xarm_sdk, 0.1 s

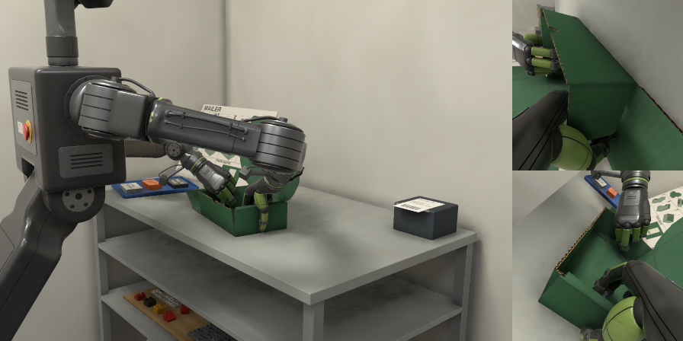R 461 -81 24, 1 10 -100, 8 99 10, 40, tips 15 17 124, 23 72 125, 6 72 124, -11 43 66, -21 41 57. L 511 125 24, 69 0 -72, 9 99 9, 0, tips 15 -35 123, 20 -48 124, 7 -49 123, -10 -43 56, -22 -42 51. Base. Camera -295 -1203 442, 55 81 -20, 83 -56 0
right.set_servo_cartesian([461.1, -81.3, 24.2, 174.3, 0.2, 175.5])
right.set_gripper_position(353)
right.move_thumb(14.8, 16.8, 124.3)
right.move_index(23.5, 71.6, 125.1)
right.move_middle(6.4, 71.8, 124.4)
right.move_ring(-10.5, 43.4, 66.4)
right.move_little(-21.2, 40.6, 56.7)
left.set_servo_cartesian([511.1, 125.2, 23.9, 173.2, 43.2, 170.4])
left.set_gripper_position(0)
left.move_thumb(15.3, -35.5, 123.1)
left.move_index(20.1, -47.7, 123.9)
left.move_middle(7.2, -49.2, 123.0)
left.move_ring(-10.2, -43.1, 55.8)
left.move_little(-22.0, -41.7, 50.7)
base.move(0.0, 0.0, 0.0)

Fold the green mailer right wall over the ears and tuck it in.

right.set_servo_cartesian([460.4, -82.3, 21.4, 173.5, 0.0, 174.9])
right.set_gripper_position(408)
right.move_thumb(14.9, 16.1, 124.2)
right.move_index(23.9, 77.7, 125.0)
right.move_middle(6.4, 77.5, 125.1)
right.move_ring(-9.7, 40.7, 67.2)
right.move_little(-21.2, 38.6, 60.7)
left.set_servo_cartesian([511.0, 127.0, 19.9, 172.9, 42.7, 170.6])
left.move_thumb(21.2, -63.5, 110.1)
left.move_index(19.5, -34.4, 117.1)
left.move_middle(4.8, -36.2, 115.0)
left.move_ring(-10.6, -42.6, 55.5)
left.move_little(-21.3, -40.9, 51.5)
base.move(-0.1, -0.1, 0.0)
